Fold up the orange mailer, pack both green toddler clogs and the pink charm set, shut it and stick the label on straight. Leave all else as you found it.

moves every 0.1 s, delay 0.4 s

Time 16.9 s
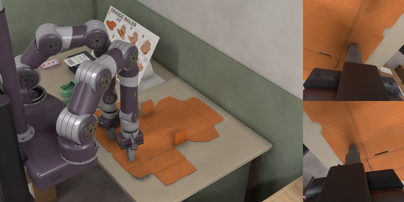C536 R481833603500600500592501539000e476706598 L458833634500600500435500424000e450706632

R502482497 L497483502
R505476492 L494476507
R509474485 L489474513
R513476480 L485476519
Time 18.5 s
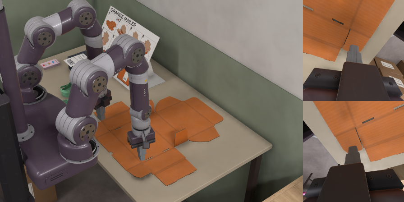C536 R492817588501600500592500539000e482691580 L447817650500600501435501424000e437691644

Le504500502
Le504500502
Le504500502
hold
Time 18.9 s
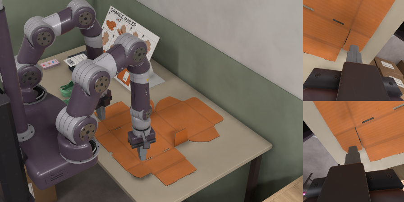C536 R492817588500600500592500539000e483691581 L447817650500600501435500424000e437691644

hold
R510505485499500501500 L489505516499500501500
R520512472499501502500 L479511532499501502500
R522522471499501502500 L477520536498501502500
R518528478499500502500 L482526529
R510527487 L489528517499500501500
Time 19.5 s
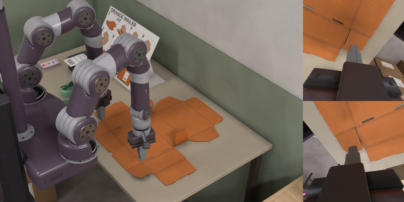C536 R493817587500600500592500540000e483691581 L447818651500600500435500424000e437691644

R503522495 L496524507
R500515499 L499516502
R499508500 L500509500
R500503501
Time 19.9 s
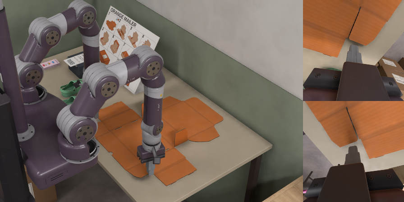C536 R501828577496600498592504539000e496699575 L438828663497600497434496425000e435699660

hold
hold
hold
R499499499
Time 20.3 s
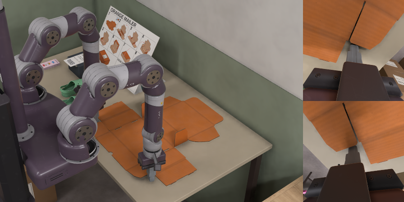C536 R501834576497600498592504539000e497707574 L437834664497600497434496425000e434707661

hold
R499499499
R499499499 L499499499
hold
R499499499
hold
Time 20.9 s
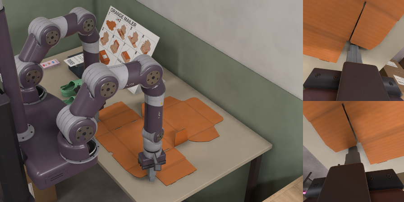C536 R501834576497600498592503539000e496707574 L438834664497600498434496425000e434707661

hold
R498500501 L500500498
R497501503 L502501497
R497500503 L502501496
R497500502 L501500496
R497499501
R497500501
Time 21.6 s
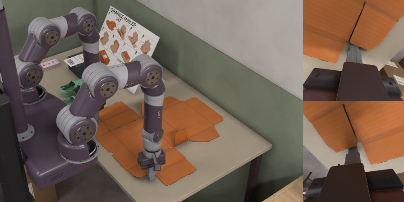C536 R501834577497600498592503539000e496707574 L438834664497600498434496425000e434707661

L500500497
hold
R498499501 L500499497
R497496502 L499495495
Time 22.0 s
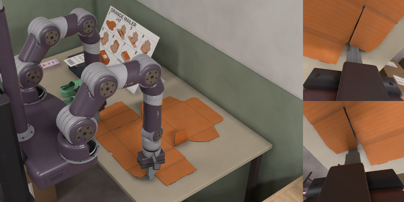C536 R500834577497600498592503539000e495707575 L439834663497600498434496425000e435707660

R497492503 L499491494
R495488504 L500488492
R493486505 L502486491
R492486507 L504484489
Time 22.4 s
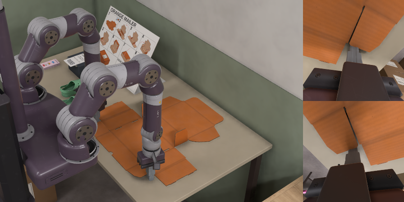C536 R500834577497600498592504539000e495707575 L439834664497600498434496425000e434707659

R491486508 L505485487
R490487510 L506487485
R489488511 L507490484
R487489514 L509491481
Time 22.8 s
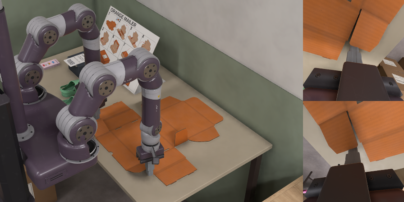C536 R499828579498600498592503539000e494702576 L440828662497600498434496425000e435702658

R485490516 L511493479
R483492519 L512494477
R481495522 L514496475
R480501522 L515500475500500499500
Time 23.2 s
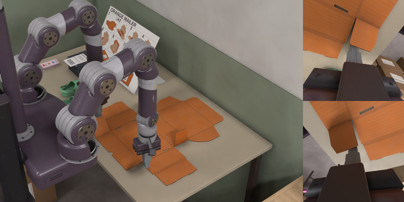C536 R496821584498600498592503539000e491695580 L443821657497600498434497425000e437695653

R481506520501500500500 L516505477
R483511518 L515509480500500499500
R486515517502501499500 L514512482
R488518513 L512515485501500498500
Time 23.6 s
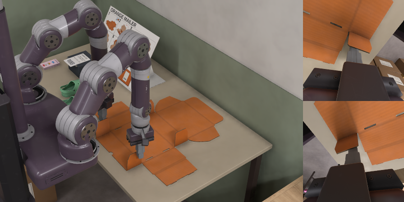C536 R489818593498600497592503539000e486692588 L449819647497600498434497425000e442692645

R490519510501500499500 L510517488
R493517507501499499500 L507516492
R495514504 L505513494500500499500
R498510502501500499500 L503509497
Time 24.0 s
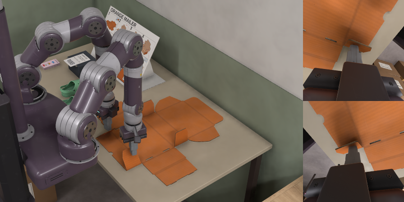C536 R483823601499600499592502538000e480696597 L455824639498600499434498425000e448696637

R499508500 L501507498500500499500
R499506500 L501505499
R499506499 L500506499
Le516505504
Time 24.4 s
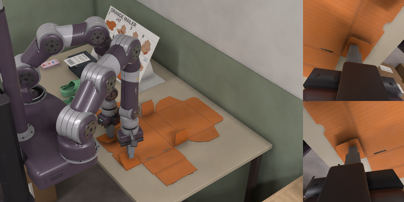C536 R481830604500600499592500539000e478703602 L457831636499600500434499425000e450703634

Le517504504
Le518504504
R499504499 L500504500
R500497499 L499497500
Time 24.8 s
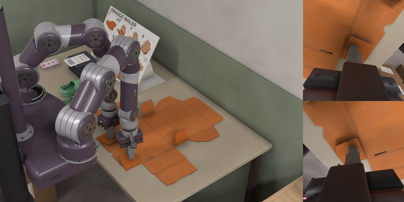C536 R481832605501600501592499539000e479705603 L458832636500600500434500425000e449705633

R501488497 L498488502
R505478492 L494478508
R508473485 L489473513
R512475479 L484475518
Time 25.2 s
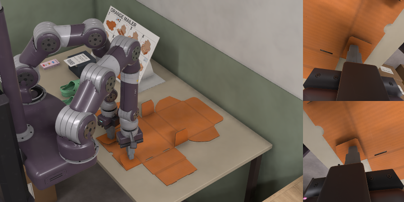C536 R481831605501600501592499539000e479705603 L458832636500600500434500425000e449705633

R516479475 L481479522
R520485472 L479486527
R520491473 L479492527
R512496482 L485496518
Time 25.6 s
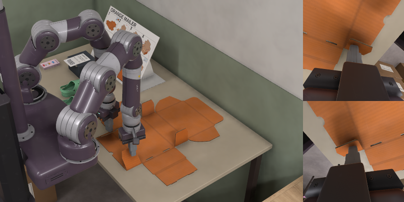C536 R484823600500600500592499539000e480697598 L455823640500600500434500425000e446698636

R503498492 Le510496513
Le514498508
R499500499
Le514498507
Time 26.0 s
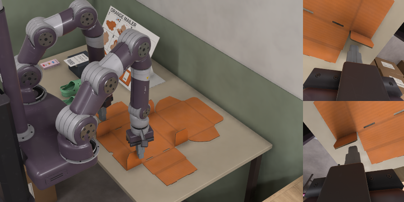C536 R491817590500600500592500539000e487691588 L447818650500600500434500425000e438691644

Le514498507
Le514498507
hold
hold
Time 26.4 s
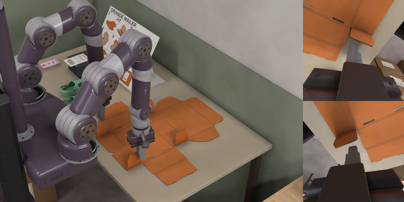C536 R492817589500600500592500539000e488690586 L447818651500600500434500425000e437691646

R513503512 L499505499500503500540
R524507526 L499510498500506500540
R517510536 L499512498500507500540
R502510540 L498512497500508500540
R488509541 L498512497500508499540
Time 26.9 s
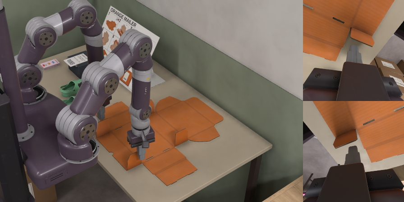C536 R492817589500600500592500539000e488690586 L447818651500600500434500425000e437691646

R480509541 L498511498501507499514e508512502
R477509541 L498511497501507500500e509512503
R477509540 L499511496500507500500e509512502
R476510540 L503510492e509511498
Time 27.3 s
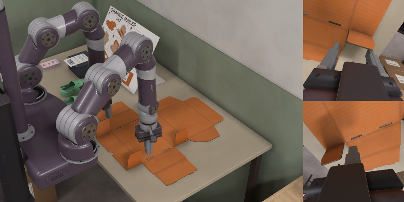C536 R498821603500600499592500539000e487696592 L446823650499600500427499432080e440696647

R478510537501499501500 L507508488e511509492
R486513524 L509507486
R494516508 L509506486
R498511500 L506504490
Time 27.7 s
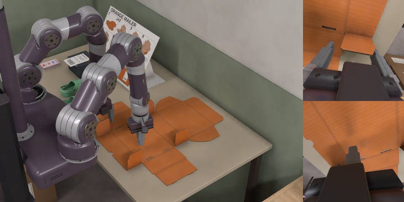C536 R490826620501600499592500539000e478702603 L446828649500600500420500440094e443700648

hold
hold
L499499500500501500500
hold
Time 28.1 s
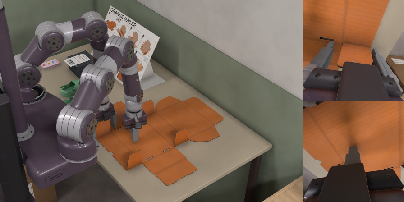C536 R484832631500600499592500539000e473709609 L449831644500600500419500441094e448704643

hold
R500503499
R501505499
R501506499
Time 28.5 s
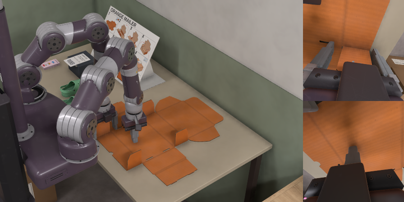C536 R484833631500600500592500539000e473710609 L450832643500600500419500441094e448704642

R500506500 L500498500
R500508500 L503491502
R500510500 L507483504
R500511500 L509478506
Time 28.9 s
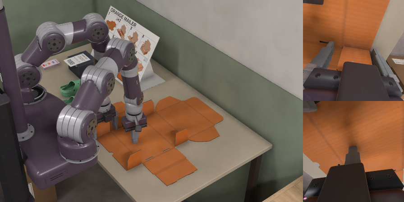C536 R484834630500600500592500539000e474711610 L450832643500600500419500441094e448704642

L510477507
L513478509
L516481512
L519485514
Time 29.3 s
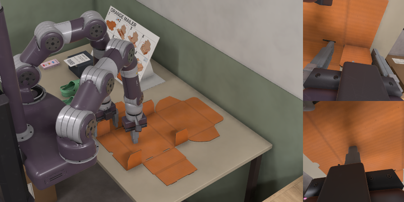C536 R484834630500600500592500539000e474711610 L451828644500600500419500441094e447701642

L521488515
L521491515
L521494515
L521498515
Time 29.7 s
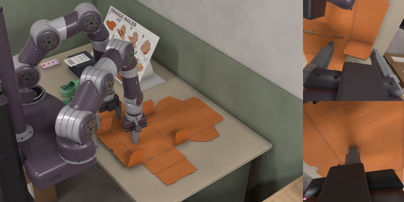C536 R484834631500600500592500539000e474711610 L455819647499600500419499442094e444693642

L520500514
L519503514
L518506513
L517508513
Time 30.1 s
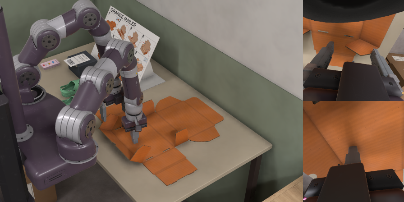C536 R484834631500600500592500539000e474711610 L462814652499600499419498442094e443691643

R500507499 L515510512
R499488499 L510511508
R498464498 L506511504
R494447498
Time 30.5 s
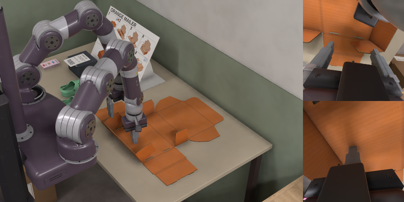C536 R484834631500600500592500539000e474711610 L469814657498600499419498442094e444693645

R485448496
R468464495 L496505497
R457483495
R469499496
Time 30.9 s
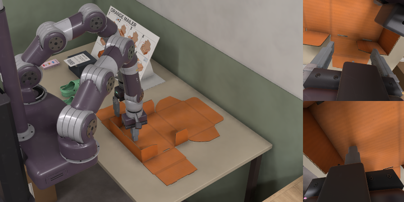C536 R485827631500600500592500539000e473705608 L475817661498600499419498441093e446697647

R488507498
R498509499
R500507500
R500506500
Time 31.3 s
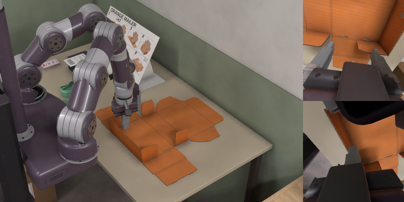C536 R473812629501600500592499539000e463691603 L474816661499600500419499442093e446697647

R501506500 L498504499
R502508501 L508495506
R502510501 L521486515
R502511501 L535487524
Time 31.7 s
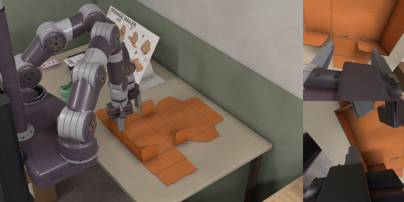C536 R470815629500600500592500539000e462693605 L475817661499600499419499442093e446697647

L541496529
L539509529
L533521524
R499511499 L519536514
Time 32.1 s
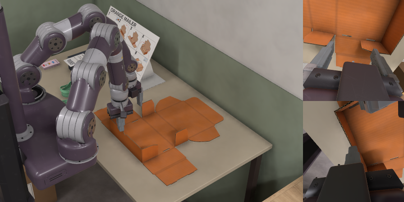C536 R471815629500600500592500539000e462693605 L478814664499600500419499442094e446697647

L506545504
L500535500
L499518499
L496500497
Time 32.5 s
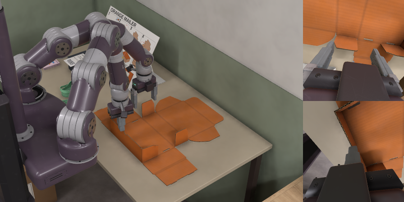C536 R471815629500600500592500539000e462693605 L494817675499600500419499441094e452710652

L493487495
L491479494
L490477492
L486480490
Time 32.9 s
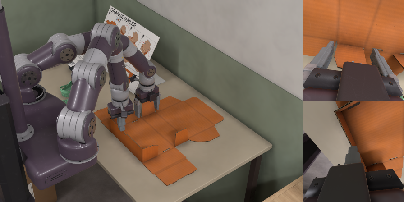C536 R471815629500600500592500539000e462693605 L496830676499600500419499441094e454722654

L483483488
L481487487
L479491486
L479494486
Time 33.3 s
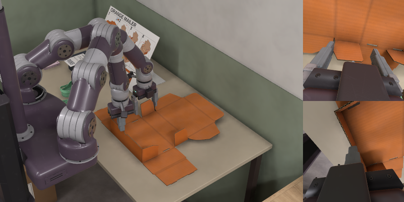C536 R471815630500600500592500539000e462693605 L493823674501600501419501441094e452713652

L479497486
L479500486
L479502486
L480505487
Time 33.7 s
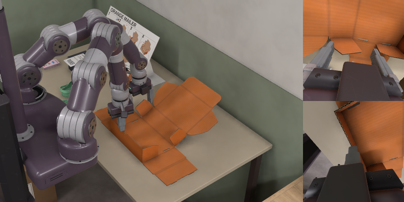C536 R471815630500600500592500539000e462693605 L487816670502600502419503442094e449703650

L481507487
L482510488
L485512490
L488514492
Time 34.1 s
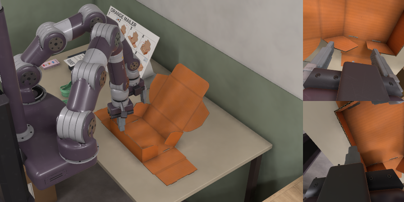C536 R471815629500600500592500539000e462693605 L480814665502600502419503442094e446697647

L492515495
L495513498
L497512499
hold
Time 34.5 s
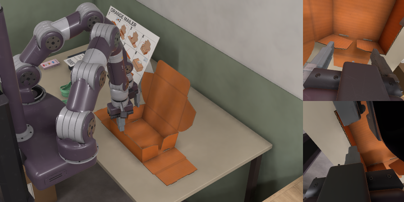C536 R471815629500600500592500539000e462694605 L474815660502600502419503441093e445696646

hold
R502500501 L498512499498500502497
R504490499
R517483486 L498511500499500501497
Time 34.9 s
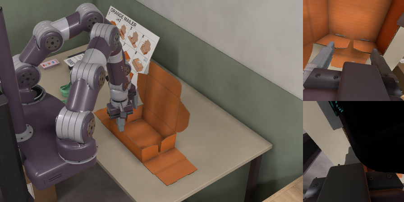C536 R470815629500600500592500539000e462694605 L472816659502600501419502441092e445696646

R531483472500500499500
R539489465 L498511499500500501497
R541495464499501499500
R542499464 L498510499500500500497
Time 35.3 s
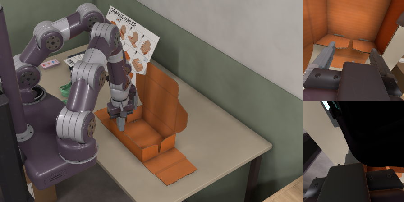C536 R471814629500600500592500539000e462692604 L472816659501600500419501441088e445696646

R543501465499500498500
R543502464 L498510500500500499497
R542503463
R541505463 L499510500
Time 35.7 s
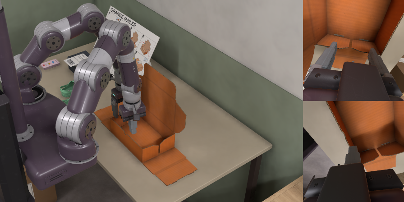C536 R485809615500600500592499539000e473686595 L472817659500600500419500441081e445696646

R540508463499500498500
R540511464
R539513464499500498500
R537515464
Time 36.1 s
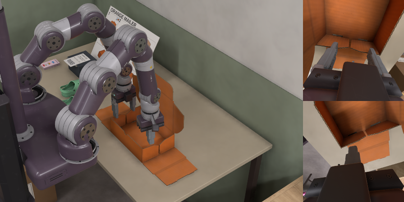C536 R503810600501600500592499539000e486686585 L471817658499600499419498441076e445696646

R535517466499500498500
R528522473
R520527481
R510530490
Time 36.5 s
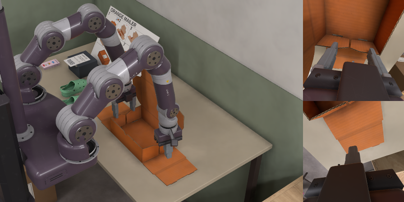C536 R520814585502600500592498539000e498691575 L471817658499600499419498441076e445696646

R503530497
R501522500
R500512500
R500507500
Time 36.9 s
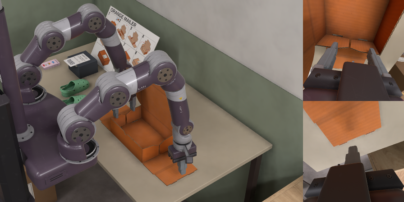C536 R531824573503600499592497539000e508700567 L471817658498600499419498441076e445696646

R499506500
R500503501
hold
hold
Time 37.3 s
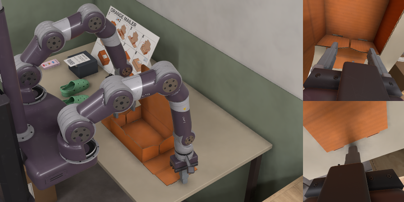C536 R532833572504600499592497539000e512709567 L471817658498600499419498442076e445696646

R499502503
R498501505
R496501507
R495501507
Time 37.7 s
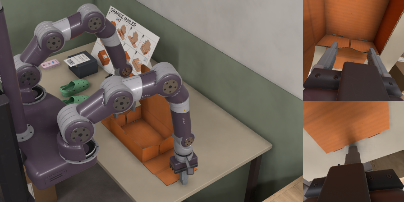C536 R532834572504600499592497539000e512710567 L471817658499600499419498442076e445697646

R496500505
R497499503
R497496503
R497493503
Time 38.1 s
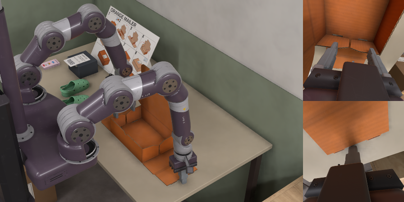C536 R532834574504600499592497539000e511710568 L471817658498600499419498442076e445697646

R496487504
R495482506500500501500
R494480508
R494484507501500502500
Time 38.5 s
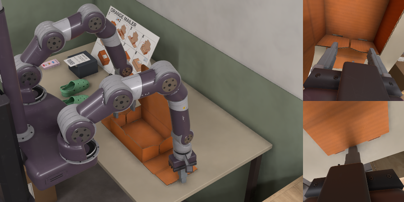C536 R531833574504600499592496539000e511709569 L471817658498600499419498442076e445697646

R499505499501500501500
R505526492500500499500
R504526493
R500513499
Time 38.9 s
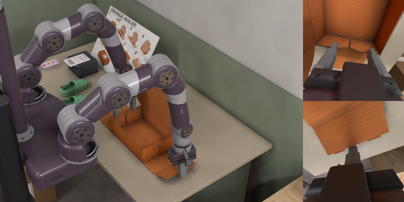C536 R531826575504600498592497539000e508703569 L471817658498600499419498442076e445697646

R498504502
R496500504
R496495504
R497491503501500501500
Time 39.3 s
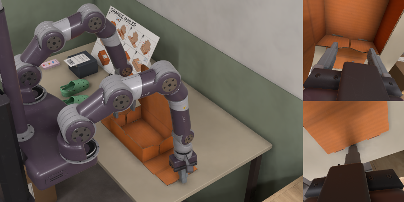C536 R532834573504600499592497539000e511709568 L471817658498600499419498442076e445696646

R497486503503500503500
R496484504506500506500
R494484506511500509500
R493485509515500511500
